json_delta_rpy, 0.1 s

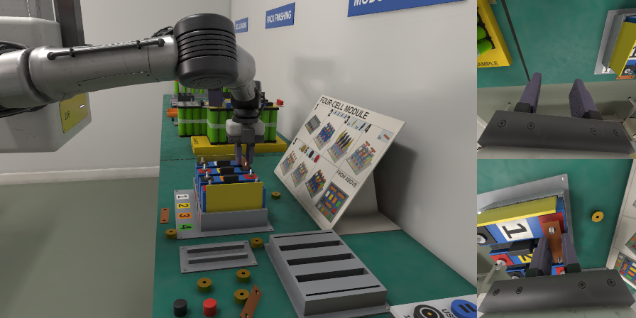R 517 -32 871, -1 1 -100, 100 5 -1, 19. L 460 200 989, 0 0 -100, -20 -98 0, 46. Base. Camera 367 -904 1164, 15 94 -32, 99 -15 2

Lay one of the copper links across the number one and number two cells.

{"right": {"position": {"x": -0.1, "y": 0.1, "z": -1.7}, "grip": 0.11}}
